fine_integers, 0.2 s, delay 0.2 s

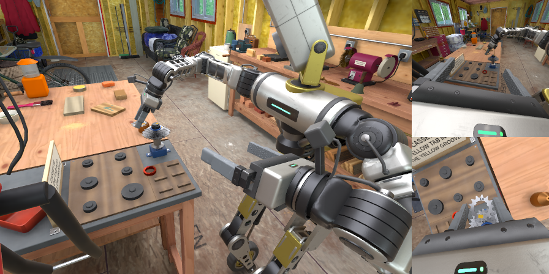R 437 -380 153, 51 -11 -86, -20 -98 0, 56. L 374 155 324, 23 -97 -7, -94 -20 -27, 110. Base. Camera 573 421 549, -41 -76 -51, -89 46 2
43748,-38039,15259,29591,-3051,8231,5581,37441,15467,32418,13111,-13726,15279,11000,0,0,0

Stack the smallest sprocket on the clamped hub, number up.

38025,-37080,15781,30682,3063,8405,4796,37429,15470,32446,13126,-13721,15277,11000,-18,1,0
